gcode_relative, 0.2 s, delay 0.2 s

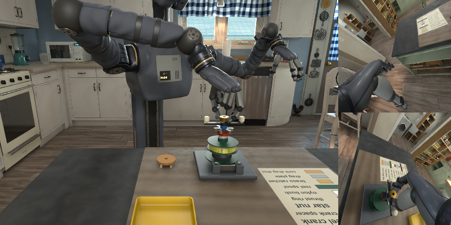R 550 -81 160, 0 -1 -100, 89 46 0, 18, tips 16 30 124, 23 63 126, 6 64 126, -10 42 57, -22 42 51. L 378 425 211, 0 0 -100, -100 0 0, 96, tips 15 12 123, 21 -106 124, 4 -106 125, -13 -107 122, -28 -104 102. Base. Camera 989 -514 344, -83 49 -28, 51 86 0

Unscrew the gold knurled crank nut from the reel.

T1 G91 G1 X0.0 Y0.0 Z0.0 A-0.1 B0.1 C16.1 S3.3
